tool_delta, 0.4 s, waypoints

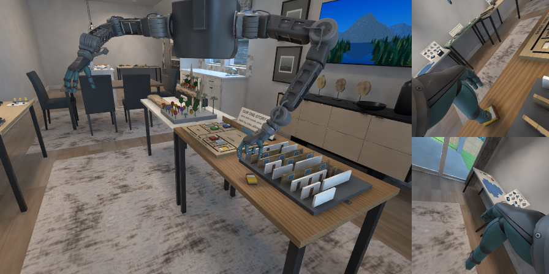R -561 160 987, 0 100 0, -27 0 -96, 96, tips 15 -12 123, 21 106 124, 4 106 125, -13 107 122. L 207 431 853, -1 100 0, 100 2 3, 66, tips 15 -6 124, 23 -87 125, 6 -87 125, -10 -40 66. Base. Camera 1366, 1 37 93, 100 -2 0

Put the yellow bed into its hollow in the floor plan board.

R500500500 L465509554500500500501t500500500i500500501m500500500r500500500 B500500500
